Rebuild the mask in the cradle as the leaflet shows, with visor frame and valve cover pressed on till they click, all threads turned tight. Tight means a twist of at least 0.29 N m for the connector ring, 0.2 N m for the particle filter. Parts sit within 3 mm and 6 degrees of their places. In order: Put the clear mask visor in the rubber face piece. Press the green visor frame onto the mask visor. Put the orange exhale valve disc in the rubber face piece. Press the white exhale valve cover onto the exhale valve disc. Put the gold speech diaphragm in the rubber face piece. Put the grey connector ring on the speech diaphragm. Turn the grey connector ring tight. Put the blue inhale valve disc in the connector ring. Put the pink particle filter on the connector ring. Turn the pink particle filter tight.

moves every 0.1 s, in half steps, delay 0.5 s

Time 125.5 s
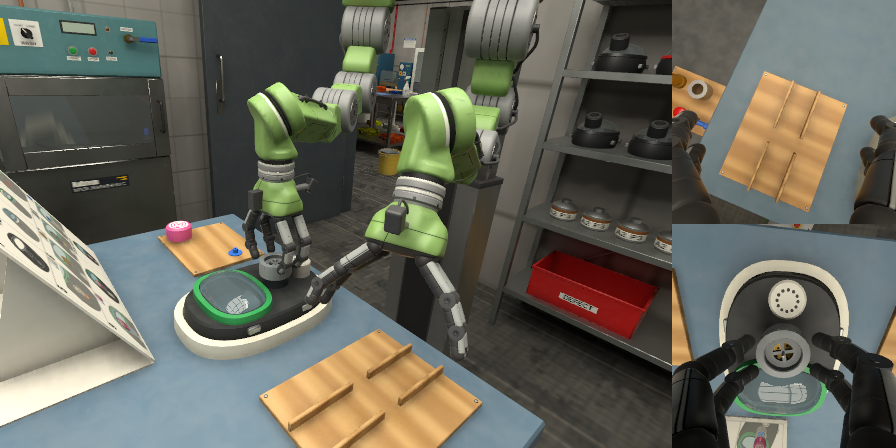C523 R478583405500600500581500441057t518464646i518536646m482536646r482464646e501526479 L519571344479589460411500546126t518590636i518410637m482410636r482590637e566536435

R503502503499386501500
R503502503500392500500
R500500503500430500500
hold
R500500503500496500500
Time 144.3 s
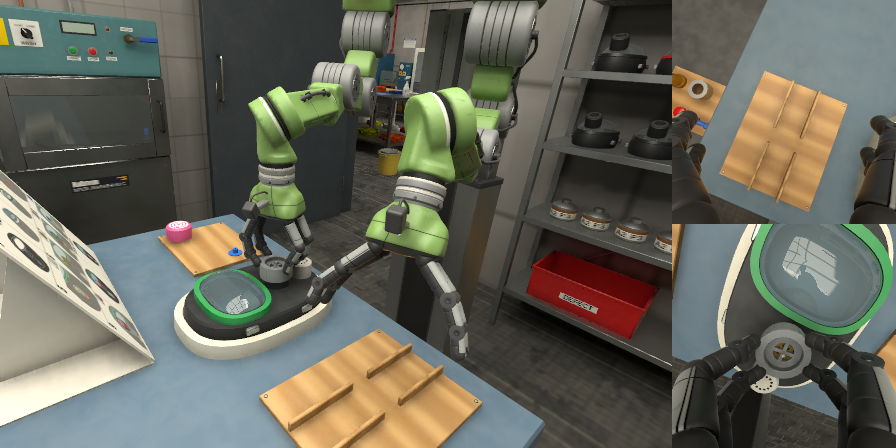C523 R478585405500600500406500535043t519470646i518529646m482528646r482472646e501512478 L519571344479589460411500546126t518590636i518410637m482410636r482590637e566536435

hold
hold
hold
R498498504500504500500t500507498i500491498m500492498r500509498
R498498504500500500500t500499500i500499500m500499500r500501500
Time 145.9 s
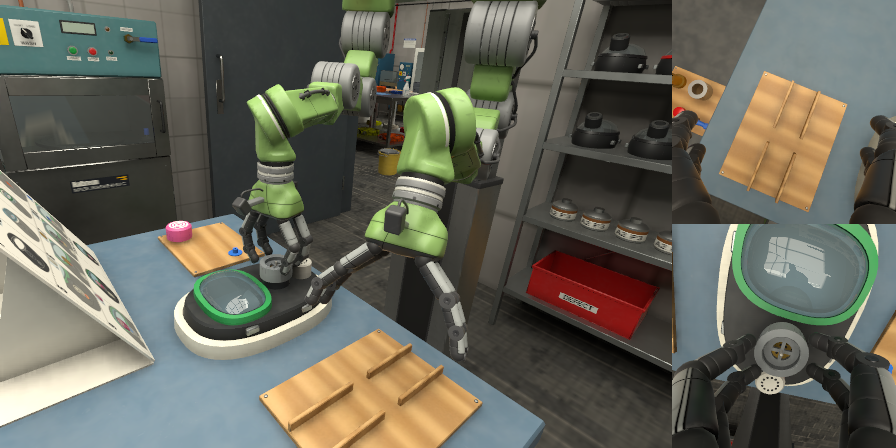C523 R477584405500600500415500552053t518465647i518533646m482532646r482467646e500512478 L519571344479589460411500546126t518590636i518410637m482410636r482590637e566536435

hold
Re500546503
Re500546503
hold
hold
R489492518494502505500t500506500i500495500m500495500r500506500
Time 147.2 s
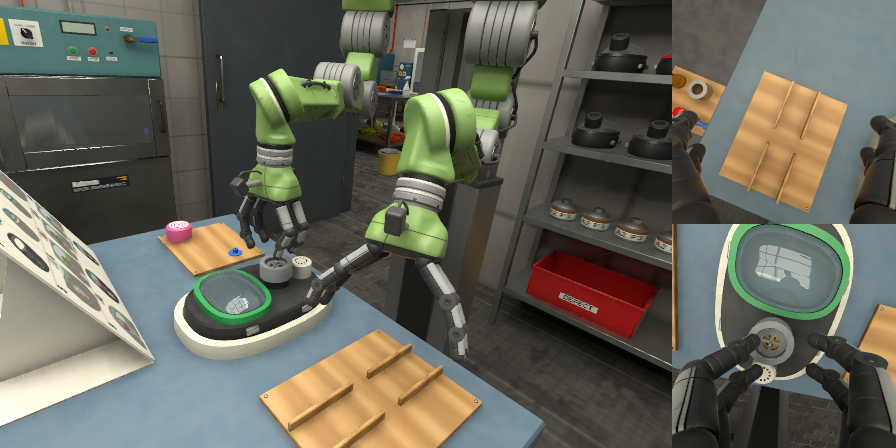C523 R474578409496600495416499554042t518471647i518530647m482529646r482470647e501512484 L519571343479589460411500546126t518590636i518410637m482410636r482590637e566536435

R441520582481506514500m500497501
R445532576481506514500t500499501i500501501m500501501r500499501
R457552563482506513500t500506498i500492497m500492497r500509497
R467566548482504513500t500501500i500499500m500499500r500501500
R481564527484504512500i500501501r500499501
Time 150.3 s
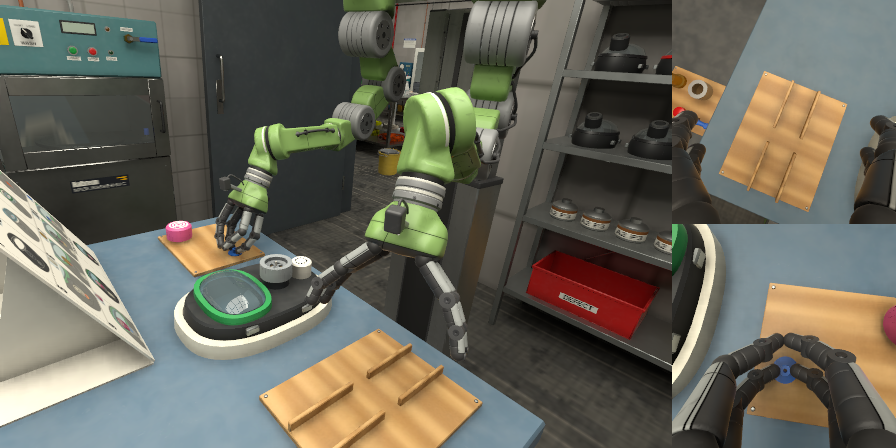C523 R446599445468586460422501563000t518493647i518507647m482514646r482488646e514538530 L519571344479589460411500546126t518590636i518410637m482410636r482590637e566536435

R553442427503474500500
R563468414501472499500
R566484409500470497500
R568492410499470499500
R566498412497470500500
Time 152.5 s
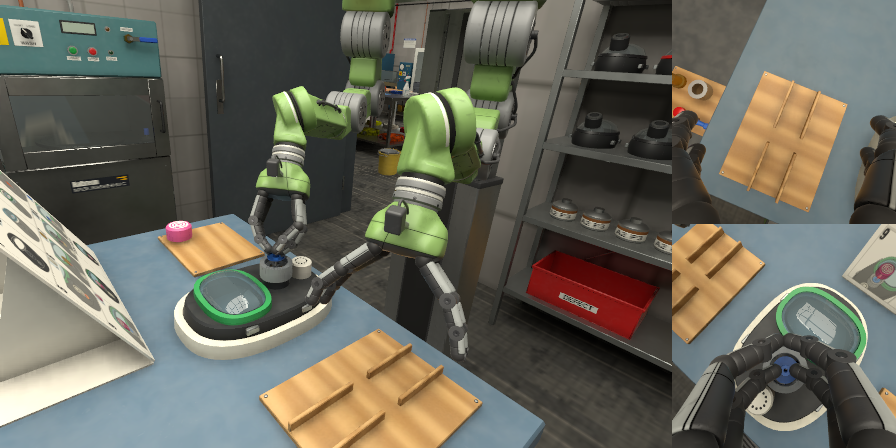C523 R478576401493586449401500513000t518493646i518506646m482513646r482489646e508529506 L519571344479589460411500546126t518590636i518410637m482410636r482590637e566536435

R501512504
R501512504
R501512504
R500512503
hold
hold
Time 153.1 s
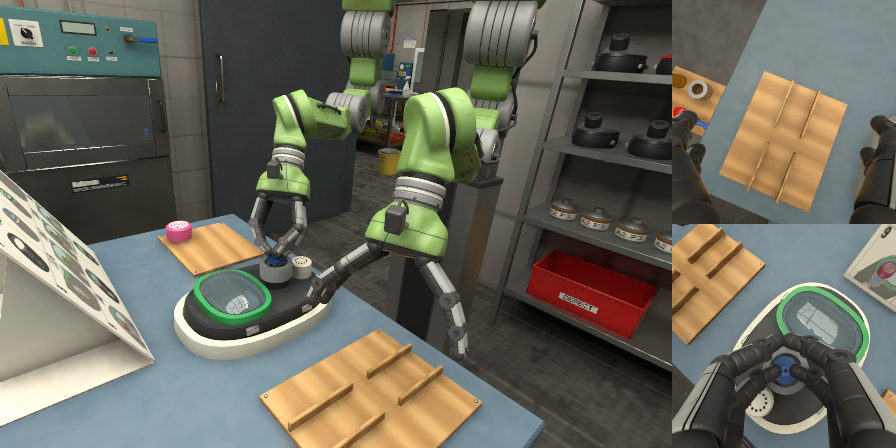C523 R478578401494585448401501513000t518493646i518506646m482513646r482489646e508530506 L519571344479589460411500546126t518590636i518410637m482410636r482590637e566536435

hold
Ri500497498
Rt500499499i500500499m500497499r500502499
Rt500495500i500505500m500500499r500498500
Rt500492501i500509501m500502500r500496500
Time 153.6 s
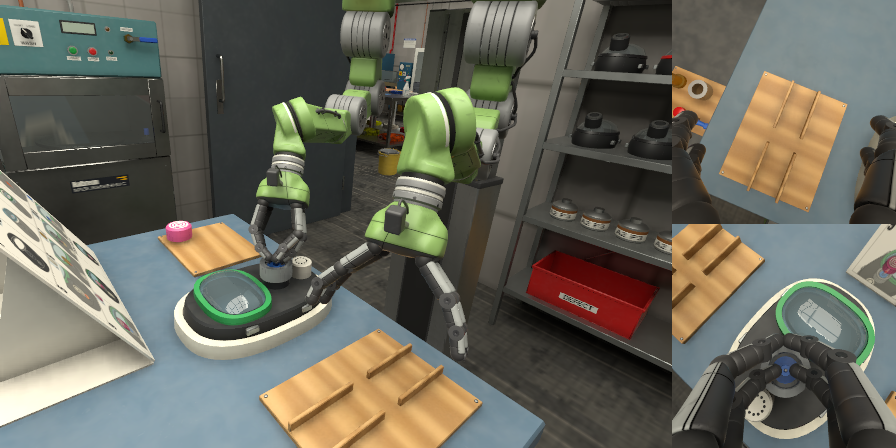C523 R478581401494585448401501513000t518493646i518506646m482513646r482489646e508531507 L519571344479589460411500546126t518590636i518410637m482410636r482590637e566536435

Rt500493501r500496500
Rm500502501
R503496503
R503482503r500497500
R503468503
R500472503r500499500
hold
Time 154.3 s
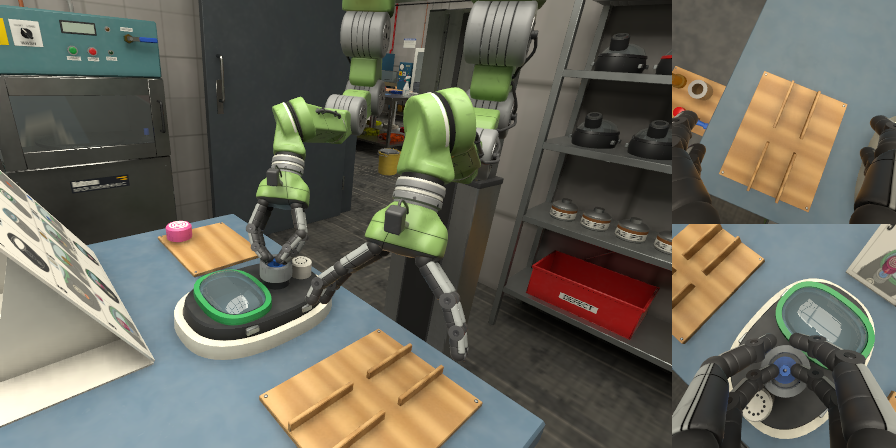C523 R478581401494585448401501513013t518485647i518514647m482515646r482486646e508531507 L519571344479589460411500546126t518590636i518410637m482410636r482590637e566536435

hold
hold
R483490517505486506500t500497500i500503500m500502500r500498500
R465482533510472515500t500492500i500508500m500508500r500492500
R445482549514464519500t500487500i500513500m500513500r500487500
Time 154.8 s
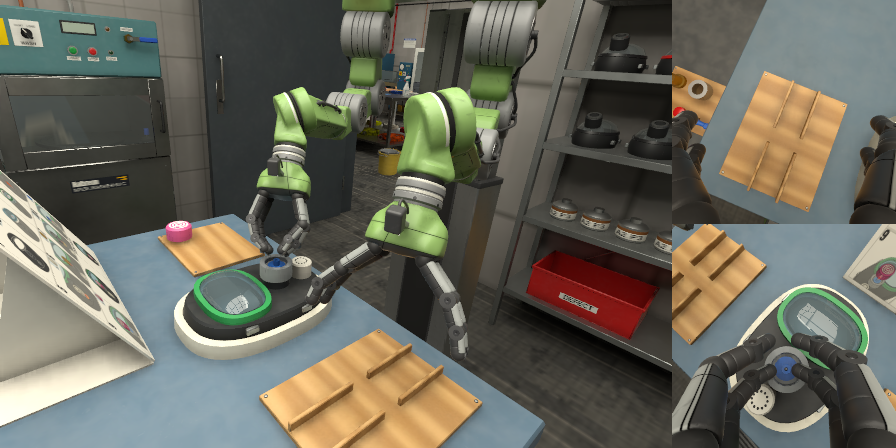C523 R478576401494585447401501513015t518484647i518515647m482516647r482484646e508530507 L519571344479589460411500546126t518590636i518410637m482410636r482590637e566536435

R431490564516462521500t500484500i500517500m500517500r500484500
R424494571516458521500t500486500i500516500m500516500r500485500
R421496573517454519500
R419498572520450520500
R418498570520448520500
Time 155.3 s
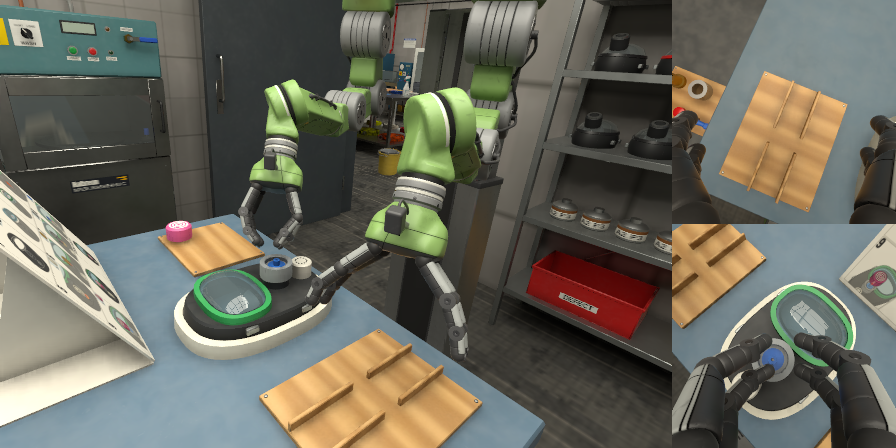C523 R473574405495587451400494500025t518479647i518520647m482520647r482480646e507529507 L519571344479589460411500546126t518590636i518410637m482410636r482590637e566536435

R419498572520444520500
R419498572522442518500
R419498572523440517500
R422498572522440515500
R422498572519440512500
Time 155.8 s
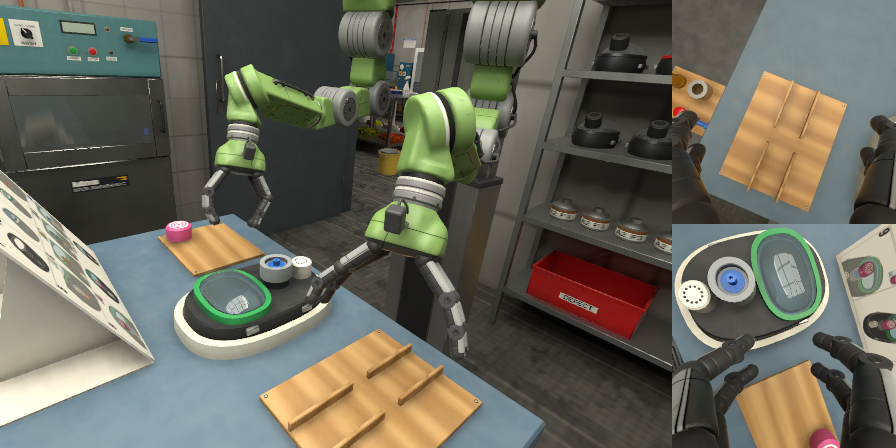C523 R453573424496593463412479458059t518463647i518538647m482538647r482463646e501527509 L519571344479589460411500546126t518590636i518410637m482410636r482590637e566536435

R421502570519442510500
R421510570518444508500
R425522566517448507500
R439546557515452505500
R452562545515456505500
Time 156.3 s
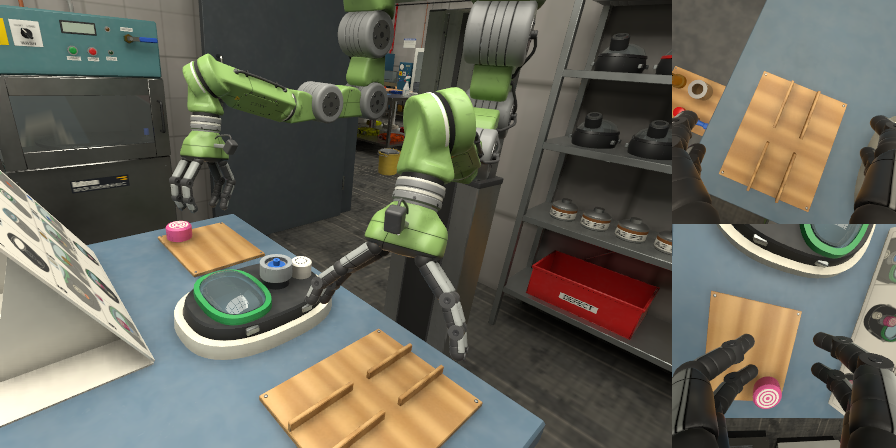C523 R432573443498598479450481416060t518463647i518538647m482538647r482463646e490525508 L518571344479589460411500546126t518590636i518410637m482410636r482590637e566536435

R471562528514458504500
R488550511511462503500
R499530501507476502500
hold
hold
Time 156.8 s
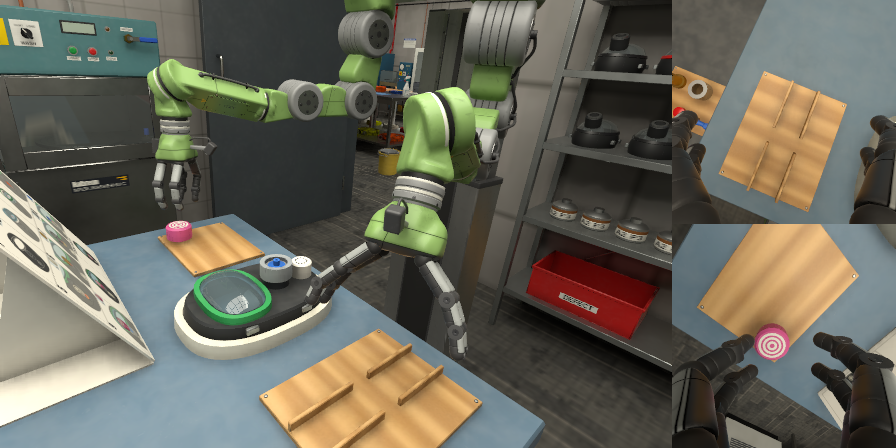C523 R413581460500600493496493400060t518463647i518538647m482538647r482463646e478524507 L518571344479589460411500546126t518590636i518410637m482410636r482590637e566536435

hold
hold
hold
R501512501
R503526503
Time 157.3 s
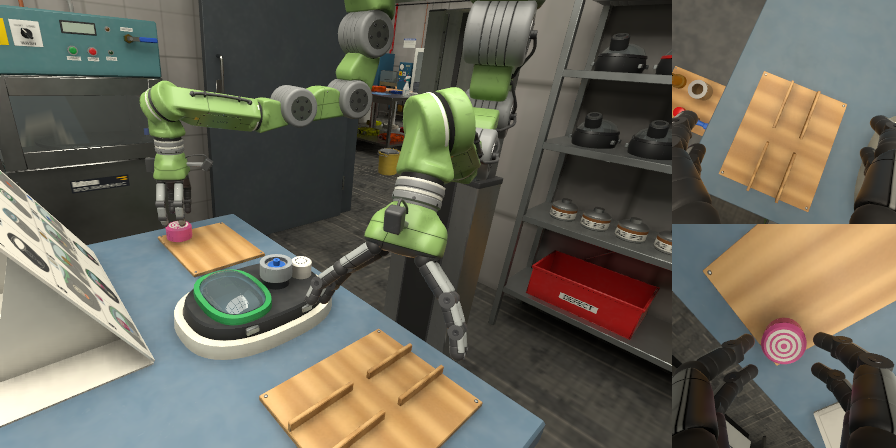C523 R410590462501600500518500402060t518463647i518538647m482538647r482463646e474528505 L518571344479589460411500546126t518590636i518410637m482410636r482590637e566536435

R503532503
R501530501
R501526501
R501520501
Re503522500
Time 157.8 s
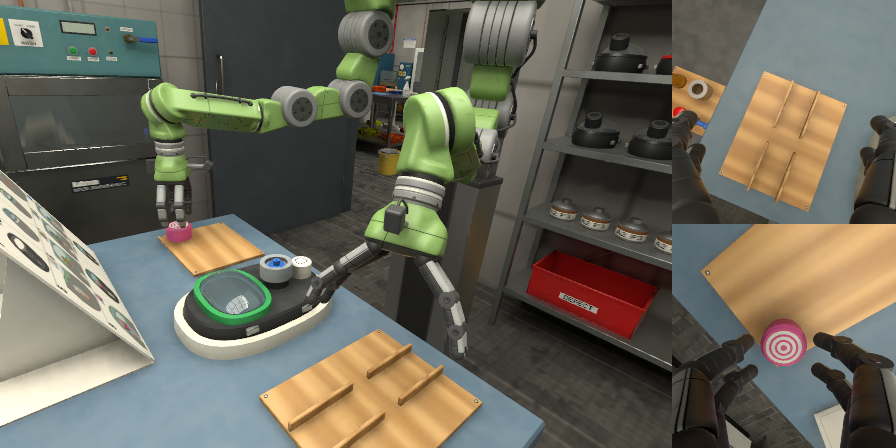C523 R410590462500600500518500402060t518463647i518538647m482538647r482463646e474528505 L518571344479589460411500546126t518590636i518410637m482410636r482590637e566536435

R501502501
hold
hold
Rt500503500i500497500m500497500r500503500
Rt500509500i500491500m500491500r500508500
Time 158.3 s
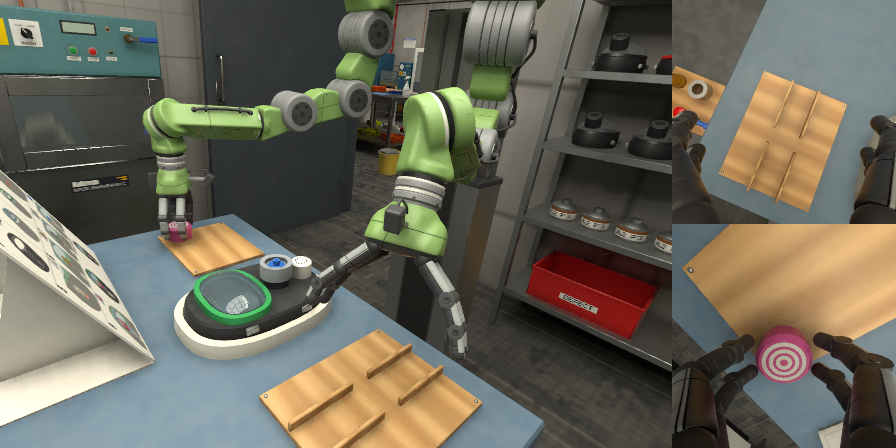C523 R411598462500600500518500402060t518463647i518538647m482538647r482463646e474531505 L518571344479589460411500546126t518590636i518410637m482410636r482590637e566536435

Rt500512500i500488500m500488500r500512500
Rt500511500i500488500m500488500r500512500
Rt500504498i500495498m500495498r500505499
Rt500508497i500487496m500487496r500511497
Rt500514495i500480493m500479493r500518494
Rm500480494r500519494
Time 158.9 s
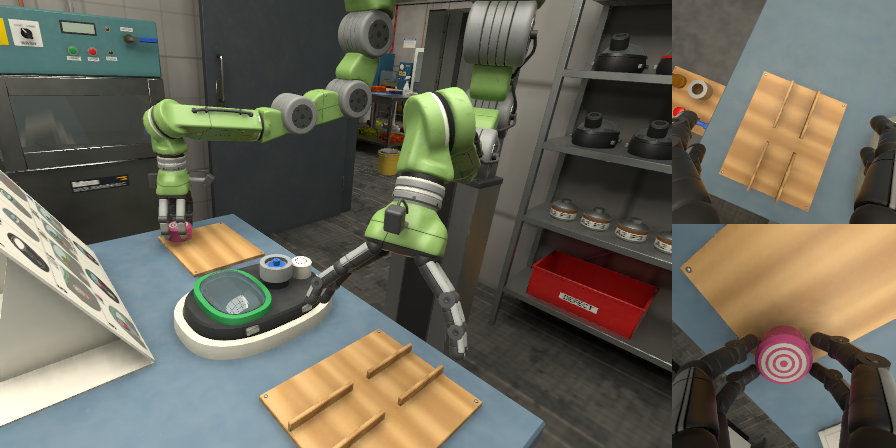C523 R411599462500600500518500402049t518468647i518533647m482533647r482467646e474532505 L518571344479589460411500546126t518590636i518410637m482410636r482590637e566536435

R501494501
R501472501500496500500i500482495r500518495
R503444500500488500500
R512418492499464501500
R524404484500442500500
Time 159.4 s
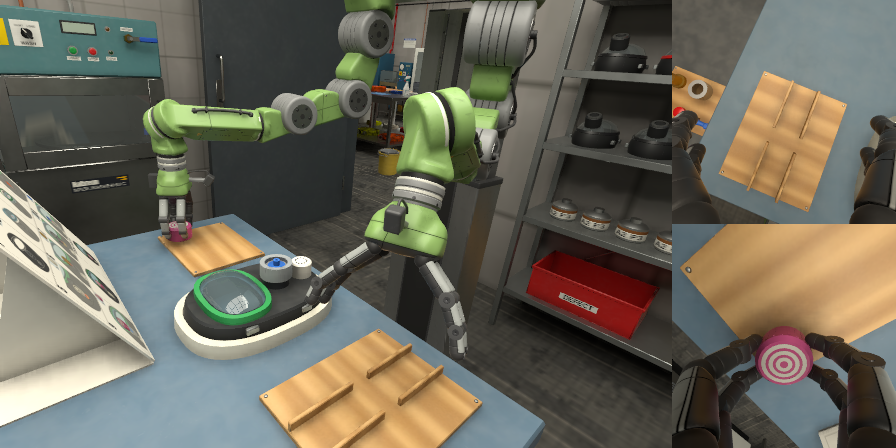C523 R411599462500600500518500402042t519471646i518529646m482529646r482471646e474532505 L518571344479589460411500546126t518590636i518410637m482410636r482590637e566536435

R543412467501426499500
R562428450501418499500
R579456438501412499500
R585474430500406500500
R589492429501398499500
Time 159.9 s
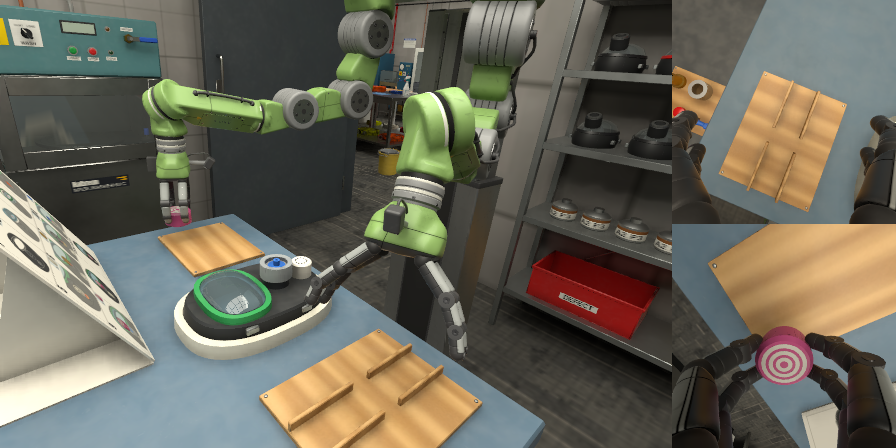C523 R412586461499600499534500406041t519472646i518529646m482529646r482471646e475529506 L518571344479589460411500546126t518590636i518410637m482410636r482590637e566536435

R588496427501392499500
R588498427501390499500
R588498427499388499500
R588498430499388499500
R588500430500392500500
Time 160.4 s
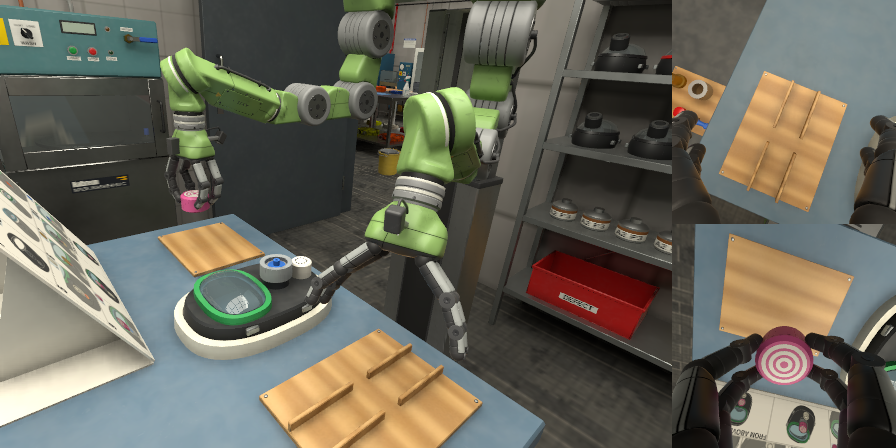C523 R429573446499600499591501458041t519472646i518529646m482529646r482471646e482526501 L519571344479589460411500546126t518590636i518410637m482410636r482590637e566536435

R588498430500398500500
R588498430499404499500
R586500431499412499500
R580504437499420499500
R564510449499424499500
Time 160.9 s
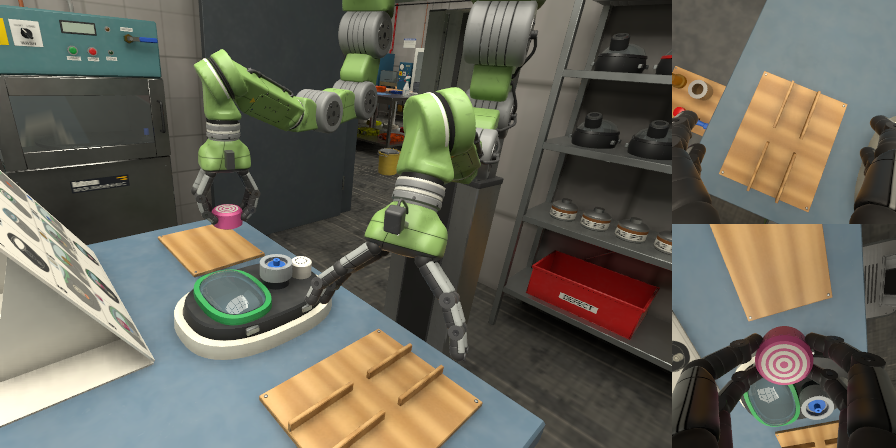C523 R450573428500600500589500545041t519472646i518529646m482529646r482471646e491528492 L518571344479589460411500546126t518590636i518410637m482410636r482590637e566536435

R546512464497432500500
R524508484497458500500
hold
hold
hold
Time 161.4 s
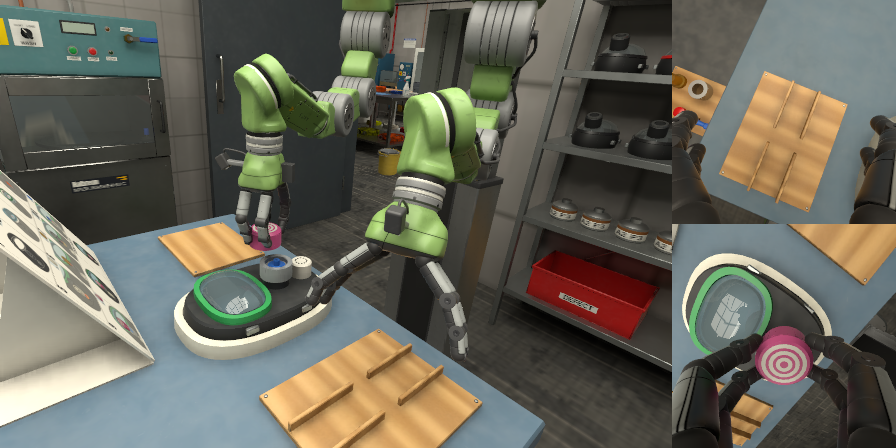C523 R474574408500600501518499598041t519472646i518529646m482529646r482471646e498528480 L519571344479589460411500546126t518590636i518410637m482410636r482590637e566536435

R500498503
hold
R500500503
R498504504499500499500
R498508504
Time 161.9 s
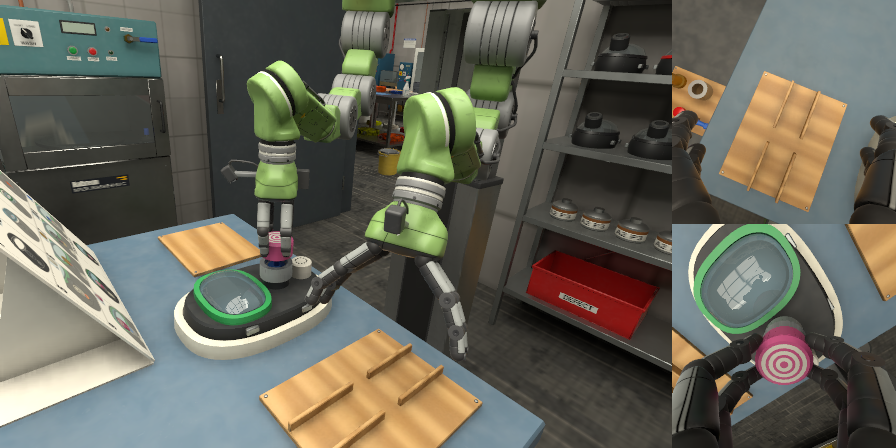C523 R478576404500600500493500600041t519472646i518529646m482529646r482471646e500529477 L519571344479589460411500546126t518590636i518410637m482410636r482590637e566536435

R500512506
R501512504
R500512503
R501508501
hold
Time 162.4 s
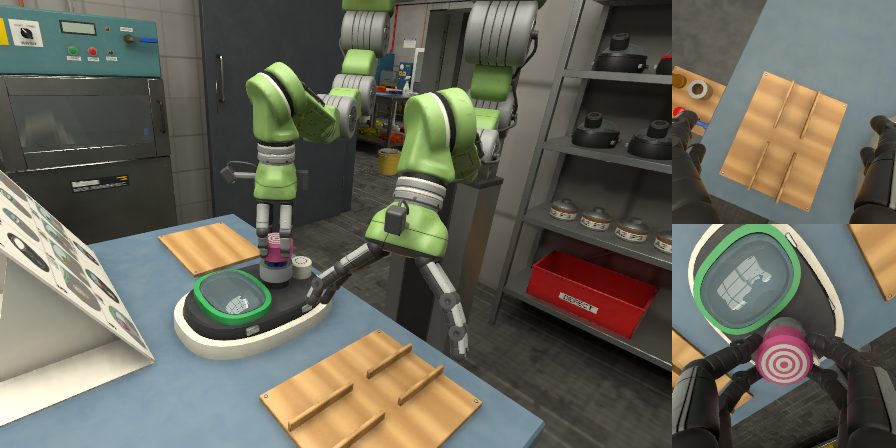C523 R478576404501600499493501600041t519472646i518529646m482529646r482471646e500529477 L519571344479589460411500546126t518590636i518410637m482410636r482590637e566536435

hold
hold
R500502503500548500500
R500502503499594499500
R500502503499616499500
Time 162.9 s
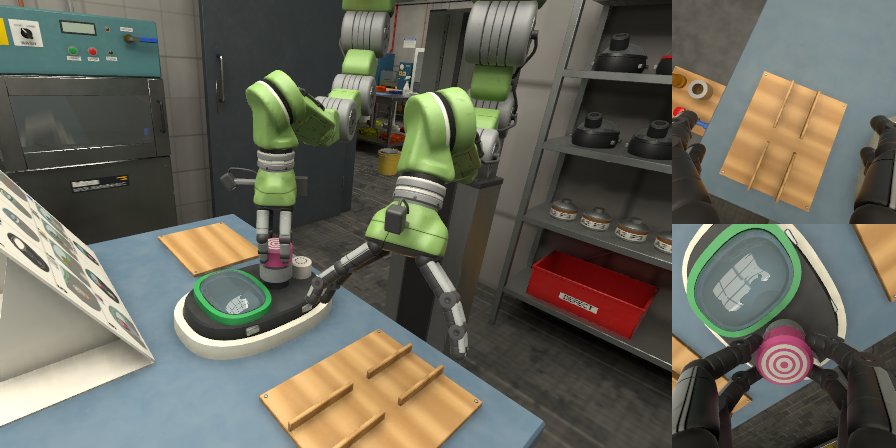C523 R478579404501600499493501600041t519472646i518529646m482529646r482472646e500530477 L519571344479589460411500546126t518590636i518410637m482410636r482590637e566536435

R500502503500620500500
R501502504500620500500
R501502504500620500500i501482496m501481495r501518495
R501502501500620500500
R503502503500620500500
R503502503500620500500
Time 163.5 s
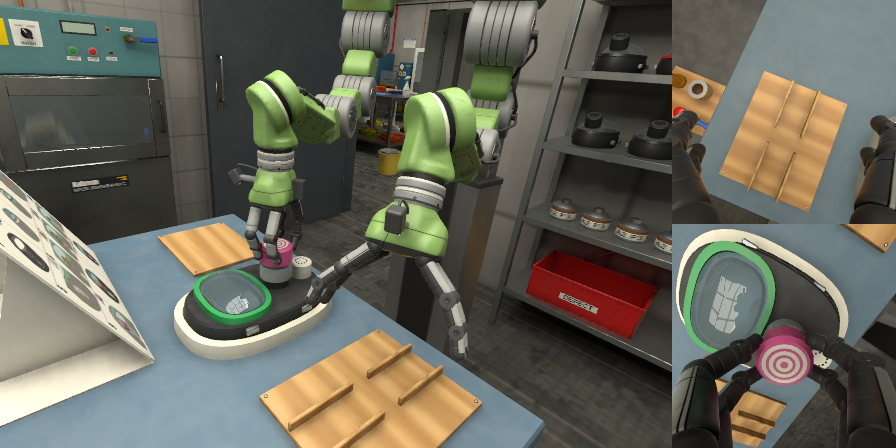C523 R478579404501600498544501590041t519472646i518529646m482529646r482472646e500529478 L519571344479589460411500546126t518590636i518410637m482410636r482590637e566536435

R501502501500620500500i501482495m501481494r501518494
R503502503499620499500i501482495m501481495r501518494
R503500503497620500500
R501500501500620500500
R501500501500618500500
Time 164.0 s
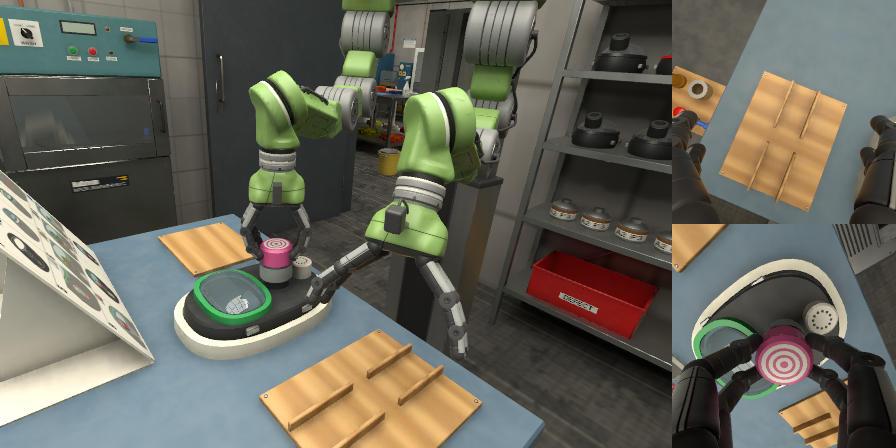C523 R478579404499600499600501504041t519472646i518529646m482529646r482472646e501524479 L519571344479589460411500546126t518590636i518410637m482410636r482590637e566536435

R501500501500618500500
R500500503499618501500i501483495m501482495r501519494
R500500503499618501500i501483496m501482495r501519495
R501500501499618499500i501483496m501482495r501519495
R501500501499618499500i501482496m501481495r501519495
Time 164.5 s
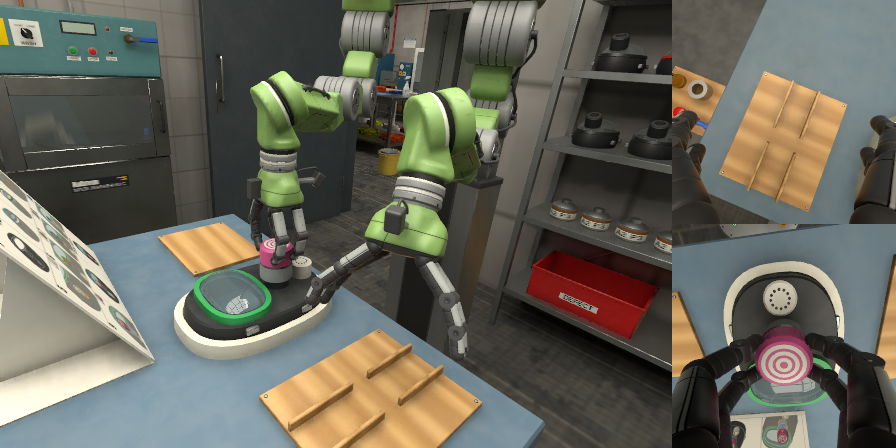C523 R478579404499600500551501414041t519472646i518529646m482529646r482471646e501519478 L519571344479589460411500546126t518590636i518410637m482410636r482590637e566536435

R501500501500620500500i501482495m501481495r501519494
R501500501500618500500i501482495m501481495r501519494
R501500501499618501500i501482495m501481495r501519494
R500500503499618501500i501482495m501481495r501519494
R500500503500618500500i501482496m501481495r501519495
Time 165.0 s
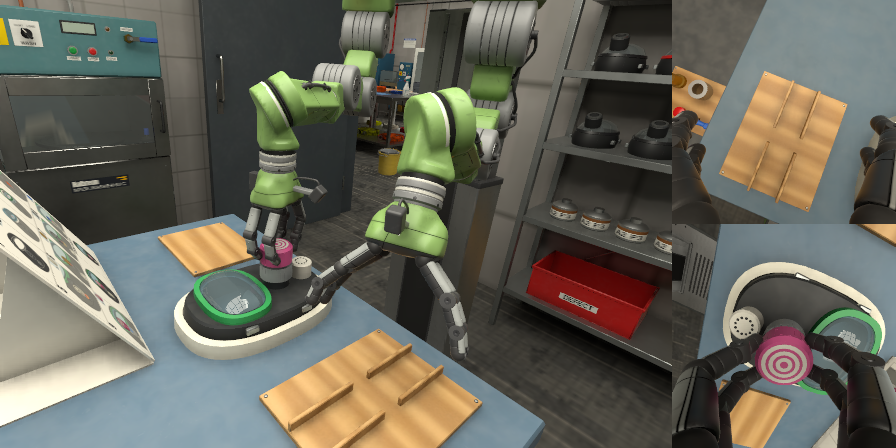C523 R478579404500600501449501414041t519472646i518529646m482529646r482471646e501512478 L519571344479589460411500546126t518590636i518410637m482410636r482590637e566536435

R500500503499618499500i501482496m501481495r501518495
R500500503499612499500i501482496m501481495r501518495
R500500503500572500500i502482495m502481495r501519494
Ri502482495m502481495r502519494
Ri502482495m502481495r502519494
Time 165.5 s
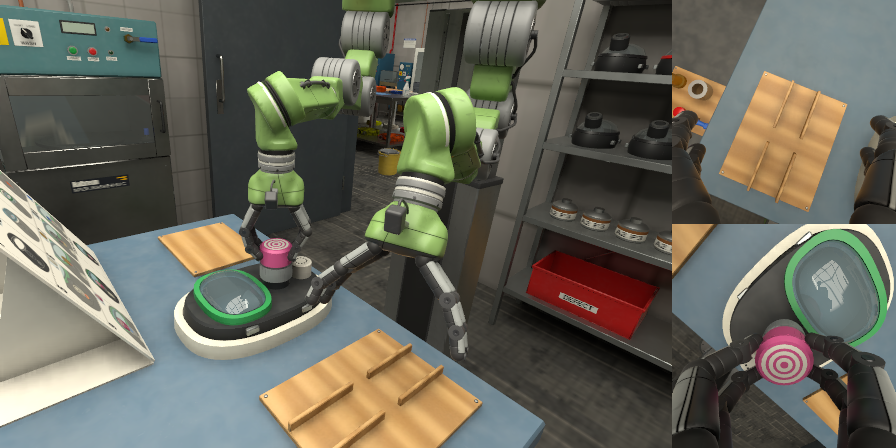C523 R478579404500600501400500503041t519472646i518529646m482529646r482472646e501510478 L519571344479589460411500546126t518590636i518410637m482410636r482590637e566536435

Ri502482495m502481495r502519494
Rt499510498i501486497m501486497r501514497
R501500501500504500500t500503499i500495499m500495499r500505499
R501500501500506500500t500499500i500501500m500501500r500499500
R500500503500506500500t500499500i500501500m500501500r500499500
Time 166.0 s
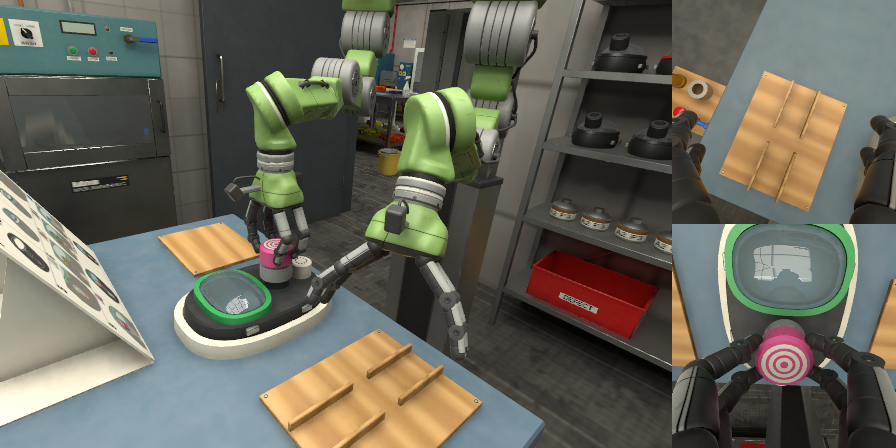C523 R478579404501600500429501570041t519472646i518529646m482529646r482471646e500510478 L519571344479589460411500546126t518590636i518410637m482410636r482590637e566536435

R500500503499506499500t500498500i500501500m500501500r500498500
R500500503499500499500t500498500i500502500m500502500r500498500
R500498503500484500500t500495500i500505500m500504500r500495500
R503496503500444503500m500505500
R503494503499408501500m500503500
R501496504499388501500
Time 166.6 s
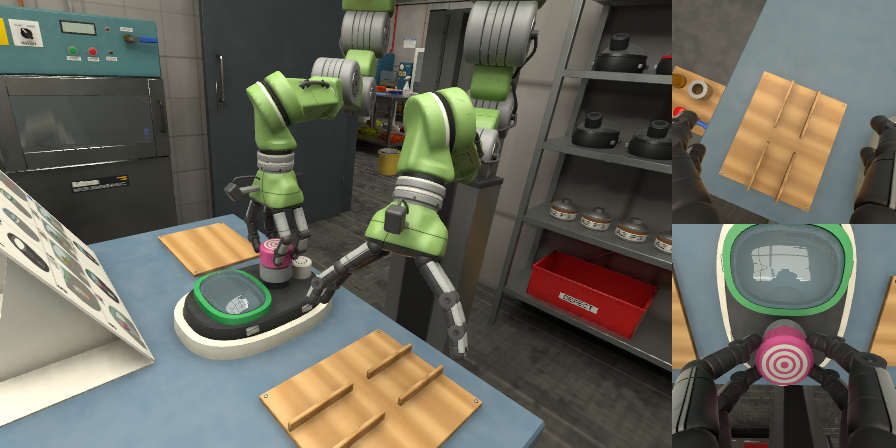C523 R478579404501600500431500572045t519470646i518531646m482531646r482470646e500510478 L519571344479589460411500546126t518590636i518410637m482410636r482590637e566536435

R500496506499384501500
R500498503499384501500
R500498503500384500500
R500498503501384501500
R500498503501384501500
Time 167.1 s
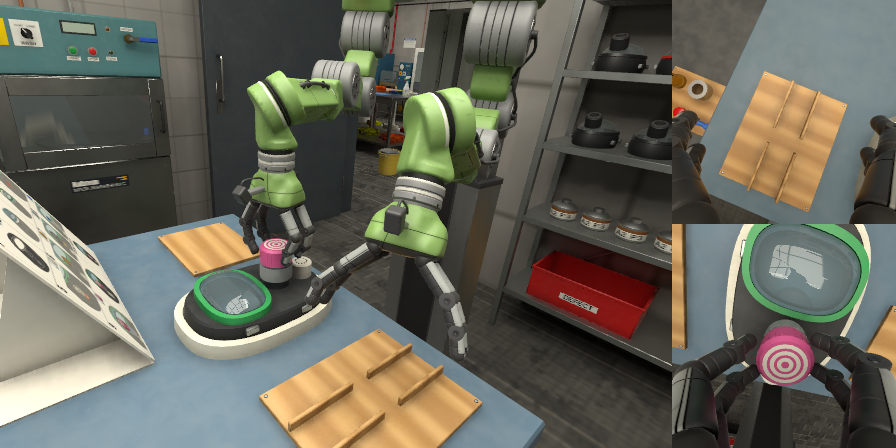C523 R478579404501600500410501544054t519465646i518535646m482536646r482465646e501512478 L519571344479589460411500546126t518590636i518410637m482410636r482590637e566536435

R503500503500384500500
R503500503500384500500
R500498503500384500500
R500498503500384500500
R500498503500384500500
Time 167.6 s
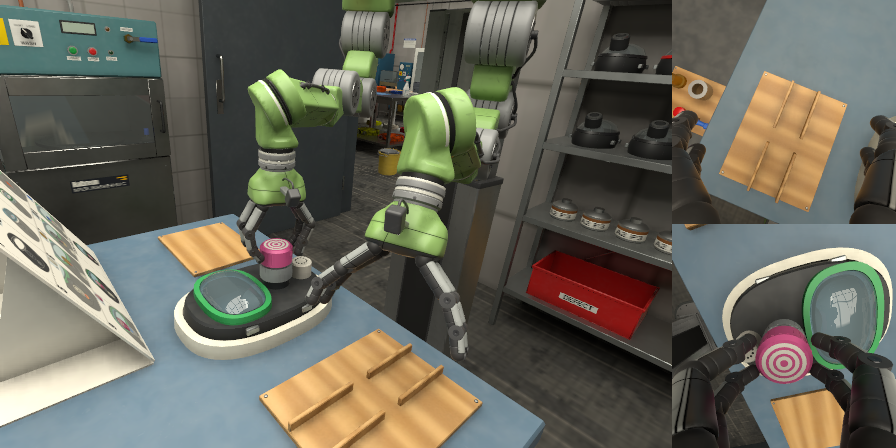C523 R478578404500600500417500444055t519465646i518536646m482536646r482465646e501516478 L519571344479589460411500546126t518590636i518410637m482410636r482590637e566536435

R500500503500384500500
R500498503501384501500
R501498504501384501500
R501498504500384500500
R500498503500384500500
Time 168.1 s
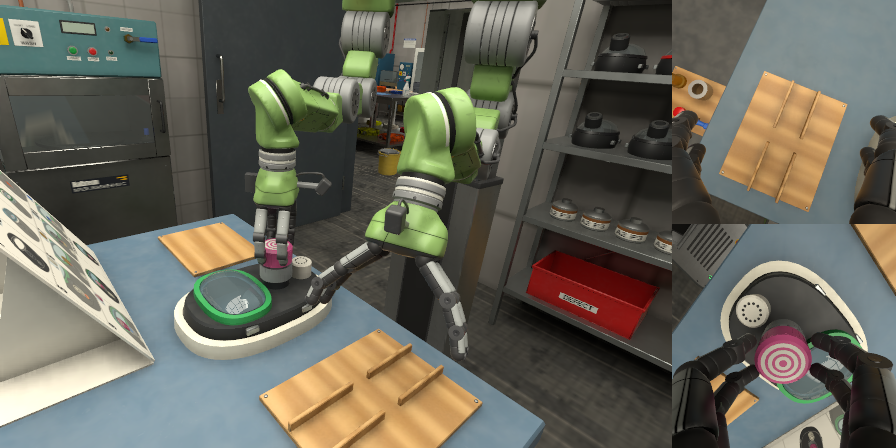C523 R478578404500600500497500400055t519465646i518536646m482536646r482465646e501520478 L519571344479589460411500546126t518590636i518410637m482410636r482590637e566536435

R500498503500384500500
R500498503500384500500
R500498503500384500500
R501498501500392500500
R503500503500430500500
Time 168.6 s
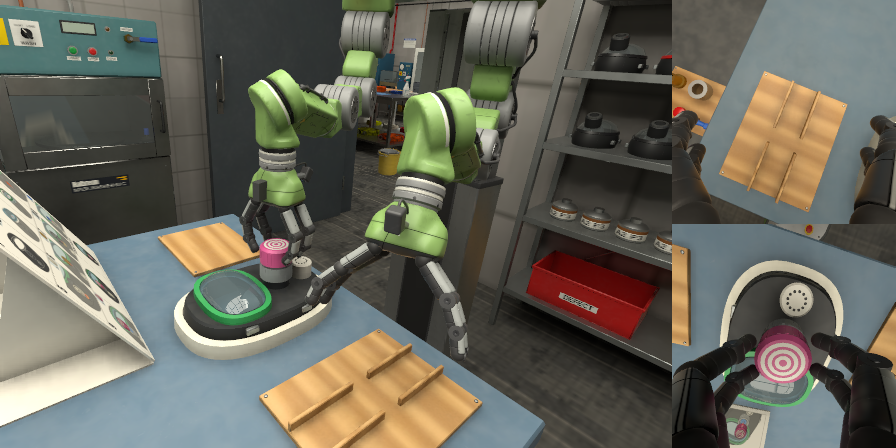C523 R478579404500600500590500457055t519465646i518536646m482536646r482465646e501524478 L519571344479589460411500546126t518590636i518410637m482410636r482590637e566536435

hold
R500498503499496501500
hold
hold
R501498504500504500500t500502500i500497500m500497500r500502500
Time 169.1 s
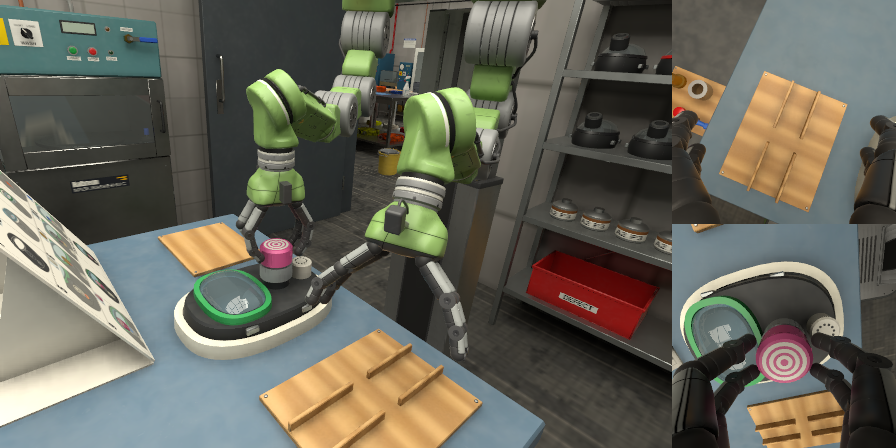C523 R478578404500600500583500555055t519465646i518536646m482536646r482465646e500527477 L519571344479589460411500546126t518590636i518410637m482410636r482590637e566536435

R501498504500508500500t500508500i500492500m500492500r500508500
R500498503500514500500t500511500i500488500m500488500r500511500
R500498503500524500500t500501500i500499500m500499500r500501500
R500498503500558500500t500503499i500494499m500495499r500504499
R501500504500592500500t500509497i500486496m500486496r500512497
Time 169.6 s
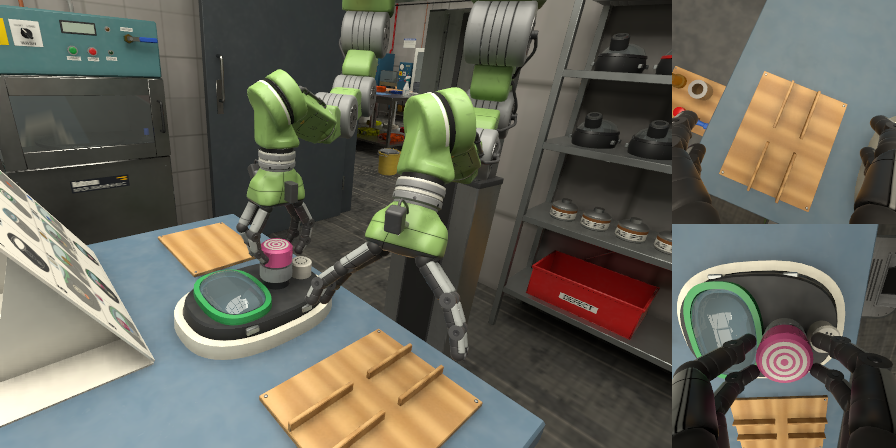C523 R478579404500600499576500565055t519465646i518536646m482536646r482465646e501528477 L519571344479589460411500546126t518590636i518410637m482410636r482590637e566536435

R501500504500610500500t500514496i500480494m500480494r500518495
R500498503500612500500m500482495
R500498503500614500500i500483495
R500498503497614500500t499512497
R500498503497614500500
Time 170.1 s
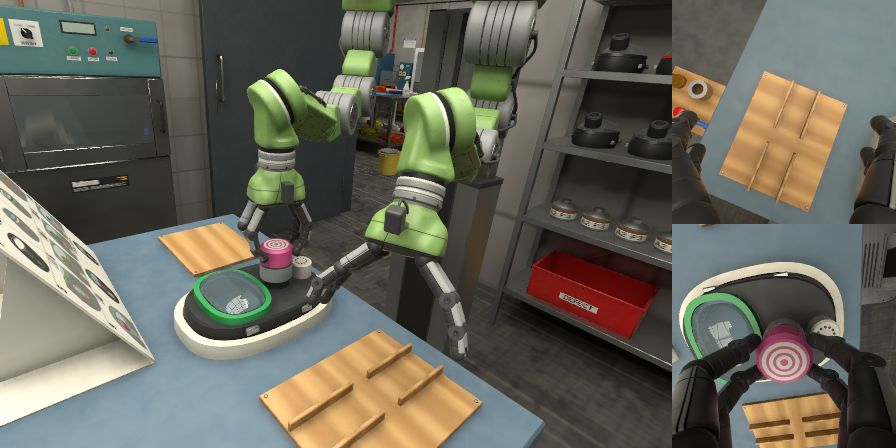C523 R478578404500600500585500552045t519470647i518531647m482531647r482470646e501527477 L519571344479589460411500546126t518590636i518410637m482410636r482590637e566536435

R501498504499614499500e499486499
R501498501500614500500
R501498501500614500500
R503498503499614499500
R501498504497612500500e499488501
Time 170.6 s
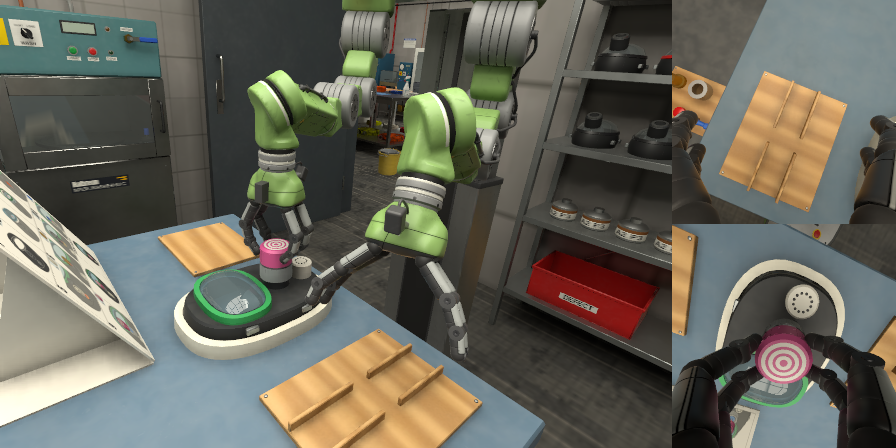C523 R478579404500600500586500449041t519471646i518528646m482528646r482472646e501522478 L519571344479589460411500546126t518590636i518410637m482410636r482590637e566536435

R503498503499612501500e499500499
R501498501500614500500
R501498501499614499500
R501498501497614500500
R501498501499614501500
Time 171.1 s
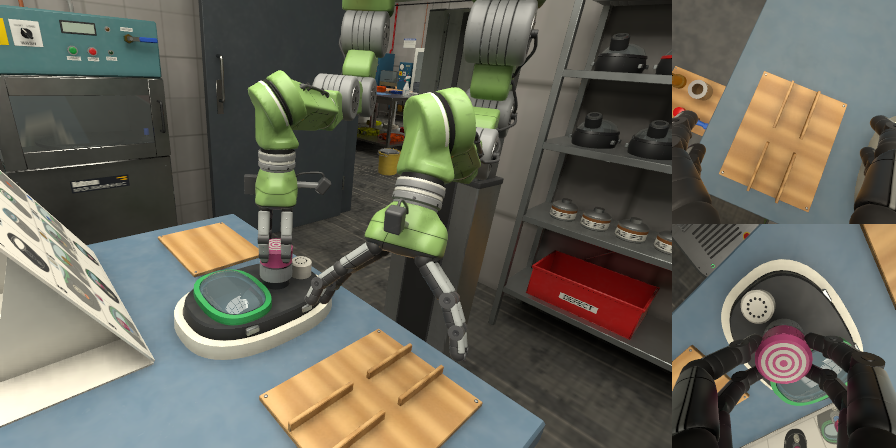C523 R478579404500600500500500400041t519471646i518528646m482528646r482472646e501518478 L518571344479589460411500546126t518590636i518410637m482410636r482590637e566535435

R501498501499614501500
R501498501499614501500
R501498501499614501500
R501498501499612499500
R501498501497606500500
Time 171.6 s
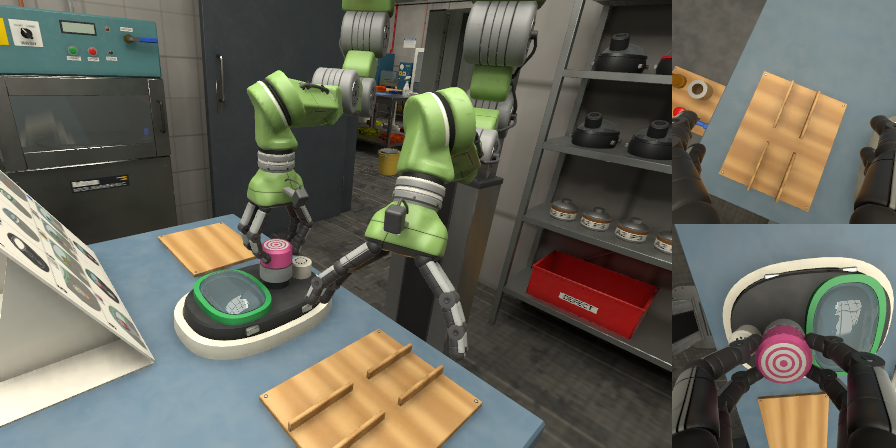C523 R478579404500600500415500448041t519471646i518528646m482528646r482472646e501515478 L519571344479589460411500546126t518590636i518410637m482410636r482590637e566536435

R501498501499568501500
R501498501501526501500
R501498501500504500500
hold
hold
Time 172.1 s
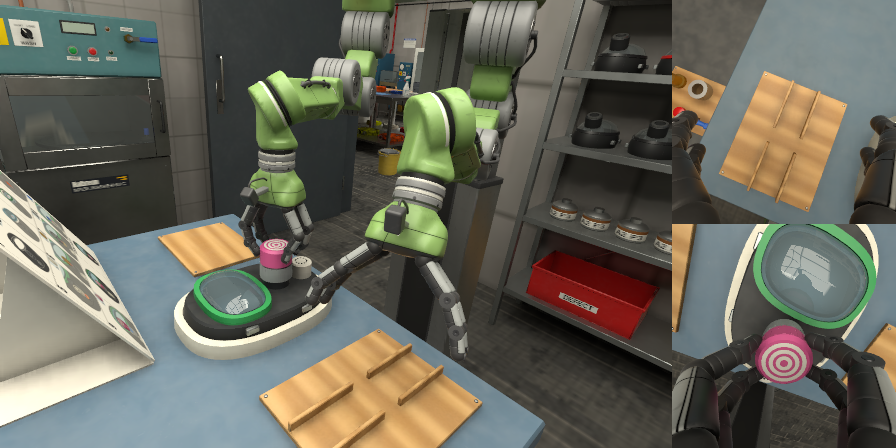C523 R478579404500600500407500537041t518472646i518528646m482528646r482472645e501510478 L519571344479589460411500546126t518590636i518410637m482410636r482590637e566536435

hold
hold
R501498501500502500500t500506499i500491498m500491498r500508498
R501498501500504500500t500499500i500499500m500499500r500501500
R501498501500506500500i500501500m500501500r500499500
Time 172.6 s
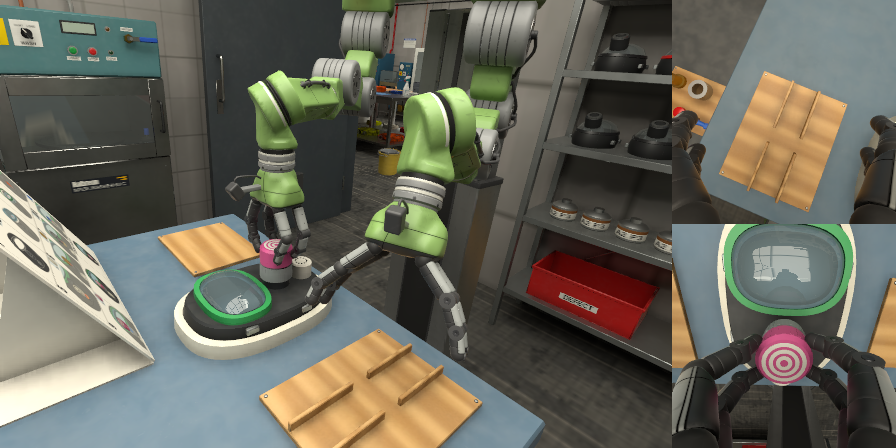C523 R478579404500600500430500571041t518472646i518529646m482528646r482472645e501510478 L519571344479589460411500546126t518590636i518410637m482410636r482590637e566536435

Rt500498500i500501500m500501500r500498500
R500498503500498500500t500498500i500501500m500501500r500498500
R500498503500484500500t500497500i500502500m500502500r500497500
R500498503500446500500t500496500i500504500m500505500r500495500
R500498503499406501500t500496500i500504500m500505500
R501500504499386501500m500504500r500497501
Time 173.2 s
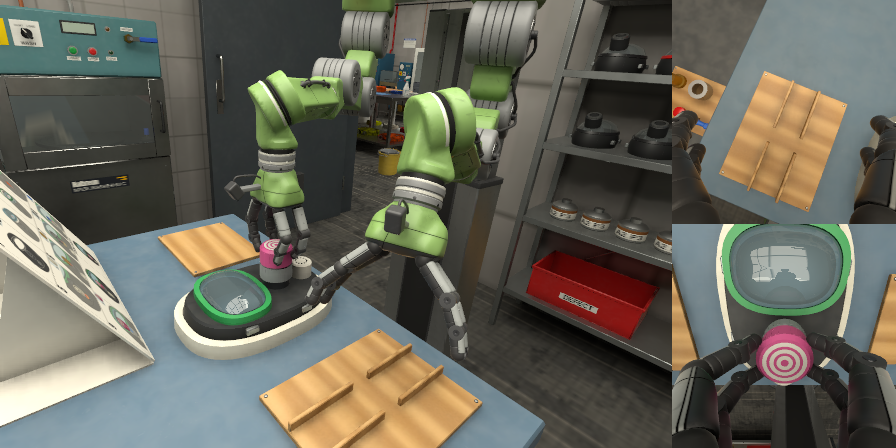C523 R478579404500600500432500573044t519470646i518530646m482530646r482471646e501510478 L519571344479589460411500546126t518590636i518410637m482410636r482590637e566536435

R501500504500384500500m500501500r500498501
R500498503500384500500
R500498503501382501500
R500498503501384501500
R500498503500384500500
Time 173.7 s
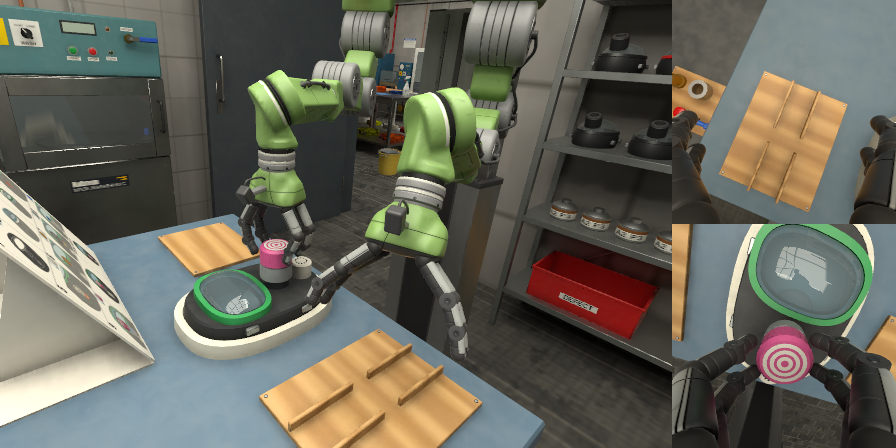C523 R478579404500600499406500535054t519465646i518535646m482536646r482466646e501512478 L519571344479589460411500546126t518590636i518410637m482410636r482590637e566536435

R500500503500384500500
R501500504500384500500
R501498504500384500500
R500498503500382500500
R500498503501384501500
